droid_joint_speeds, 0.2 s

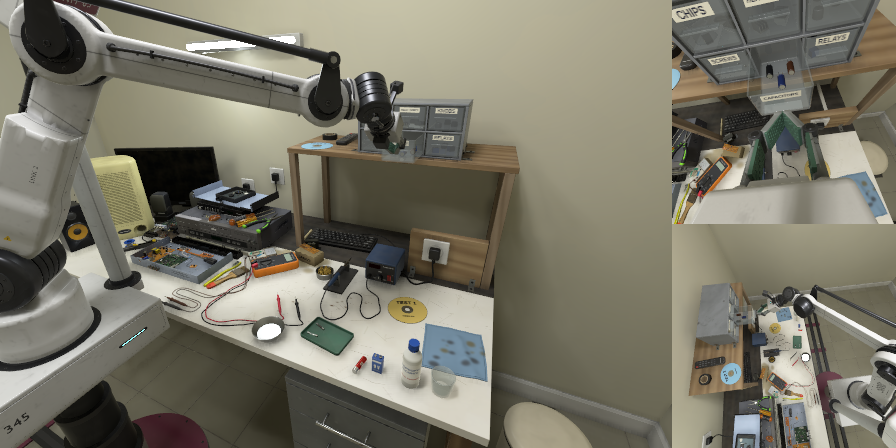R joints -37 32 103 48 60 114, 617 649 472, 0 82 -58, 100 0 0, 0. Torso joints 315. Camera 841 -200 664, -39 81 -43, 91 42 -2

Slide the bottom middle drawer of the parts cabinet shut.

[-0.09, 0.11, -0.07, -0.03, -0.06, 0.07, 1.00, 0.000]
